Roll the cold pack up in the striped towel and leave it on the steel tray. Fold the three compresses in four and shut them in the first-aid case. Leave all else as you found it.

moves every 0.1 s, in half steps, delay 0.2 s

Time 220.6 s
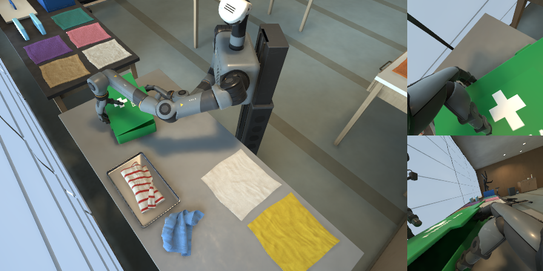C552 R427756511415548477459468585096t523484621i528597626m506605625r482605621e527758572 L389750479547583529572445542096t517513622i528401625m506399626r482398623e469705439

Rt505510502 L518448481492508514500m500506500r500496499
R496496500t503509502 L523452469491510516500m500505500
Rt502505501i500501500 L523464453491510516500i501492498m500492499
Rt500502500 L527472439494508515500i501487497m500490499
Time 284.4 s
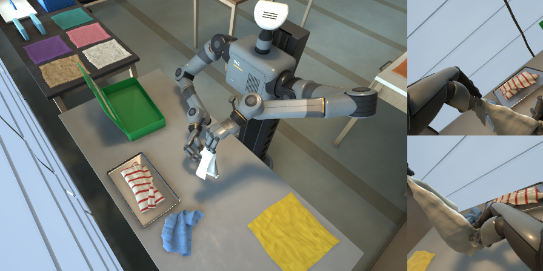C552 R504744405554539425419500442000t516538624i524550625m506549625r487548621e479738542 L512695388470593478575538554000t516463624i524451624m506453624r487452621e635648402

R481498512510500506500 L496508500504500498500
R479496513511500509500 L494508499502500497500
R476496516513498510500 L494512499503500495500
R473496519515498511500 L493514500505500496500
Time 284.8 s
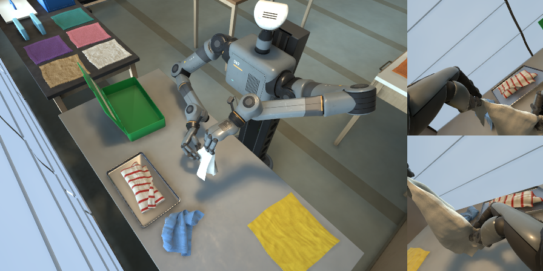C552 R501743408552547429419500441000t516539624i524550625m506549625r487548621e473732543 L510697387472594480576535555000t516463624i524451624m506453624r487452621e633644404

R473494519515498511500 L491514499505500496500
R473494519516498512500 L491516499503500495500
R473492519516498512500e467442504 L491516499503500495500
R474492517516498512500e470442503 L490516501503500495500
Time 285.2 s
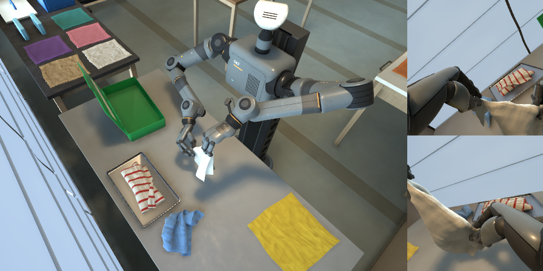C552 R494743413548560436420500440000t516539624i524550625m506549625r487548621e467722545 L508701388476596483578530556000t516463624i524451624m506453624r487452621e628640405

R474492517516498512500 L490516501503500495500
R474492517516498512500 L490518501505500496500
R474492517516498512500 L490518501505500496500e479494497
R475492515516498512500 L490518501503500495500e478498494
